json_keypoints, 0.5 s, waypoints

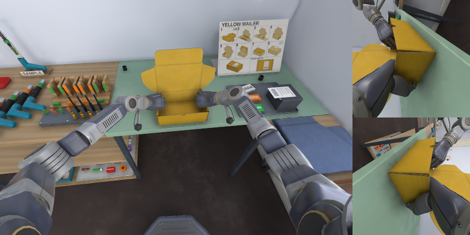R 692 -159 783, 69 2 -72, -6 100 -2, 3, tips 13 33 124, 19 51 125, 4 52 124, -13 52 122, -28 51 110. L 679 72 783, 65 6 -75, -10 99 0, 4, tips 16 -38 123, 20 -57 124, 4 -58 124, -13 -58 122, -28 -58 109. Base. Camera 106 -2 1399, 62 -3 -78, -4 -100 0
{"right": {"points": [609.3, -161.4, 869.5, 693.0, -170.5, 783.3, 691.7, -147.1, 782.7], "thumb": [13.4, 33.3, 124.1], "index": [18.7, 51.5, 124.8], "middle": [4.0, 52.1, 124.3], "ring": [-12.8, 52.0, 122.0], "little": [-28.2, 51.1, 109.6]}, "left": {"points": [600.5, 64.3, 873.6, 677.8, 83.6, 783.1, 680.2, 60.0, 783.2], "thumb": [16.1, -38.3, 123.1], "index": [20.2, -56.7, 123.8], "middle": [4.1, -57.5, 124.5], "ring": [-12.5, -57.9, 121.6], "little": [-27.7, -58.4, 109.1]}, "base": [0.0, 0.0, 0.000]}

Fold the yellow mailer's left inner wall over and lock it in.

{"right": {"points": [619.9, -177.9, 863.0, 704.3, -183.7, 777.3, 703.0, -163.8, 777.1], "thumb": [18.1, 69.0, 107.1], "index": [19.8, 33.8, 116.4], "middle": [5.0, 45.5, 120.6], "ring": [-12.1, 47.9, 120.0], "little": [-26.9, 48.5, 108.7]}, "left": {"points": [612.0, 49.3, 867.6, 691.1, 66.3, 778.5, 693.1, 46.1, 778.6], "thumb": [19.3, -67.8, 108.0], "index": [19.6, -44.6, 118.9], "middle": [4.4, -50.2, 120.9], "ring": [-12.0, -53.3, 119.7], "little": [-27.5, -57.7, 109.0]}, "base": [-0.5, 0.2, -0.001]}
